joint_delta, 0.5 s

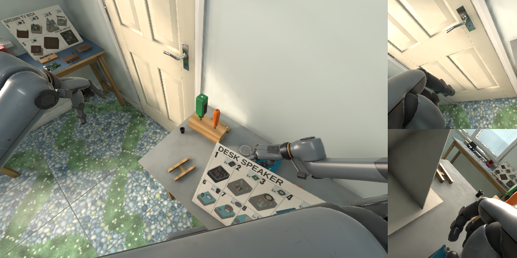R joints 7 90 -68 104 -2 23 44, 363 -337 60, 7 10 -99, 50 86 12, 5, tips 17 31 107, 25 61 109, 6 44 75, -13 40 66. L joints 21 57 -15 124 53 -80 25, 557 236 334, -1 0 -100, -94 34 1, 68, tips 17 12 122, 29 -101 125, 6 -44 75, -13 -40 66. Torso joints 768. Base. Head -11 54. Camera 122 -15 733, 57 -12 -81, -20 -98 0

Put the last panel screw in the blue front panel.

R499520505519503500506500t500500500i500500500m500500500r500500500 L500500500500500500500501t500500500i500496498m500500500r500499499 E500500
